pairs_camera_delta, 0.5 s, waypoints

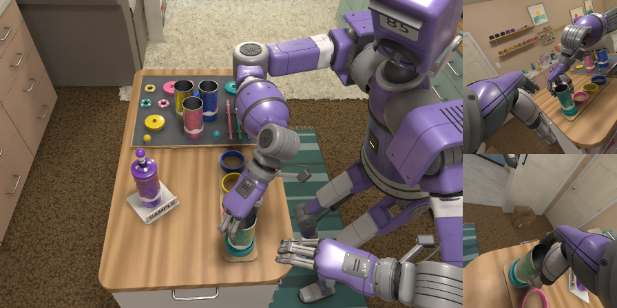R 25 163 817, -4 64 77, -72 52 -47, 63, tips 16 7 125, 24 84 125, 7 84 126, -10 43 56. L 152 201 660, -33 34 88, 87 47 14, 96, tips 15 12 123, 21 -106 124, 4 -106 125, -13 -107 122. Base. Camera 849, 5 -64 -76

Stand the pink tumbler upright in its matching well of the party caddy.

R: position x=+1 y=-32 z=-33 grip=+24 thumb thumb_x=-1 thumb_y=-11 thumb_z=+0 index index_x=+0 index_y=+13 index_z=+0 middle middle_x=+0 middle_y=+13 middle_z=+0 ring ring_x=+0 ring_y=-2 ring_z=+9 | L: position x=+0 y=+0 z=+0 | base forward=+0 left=+0 turn_left=+0.0
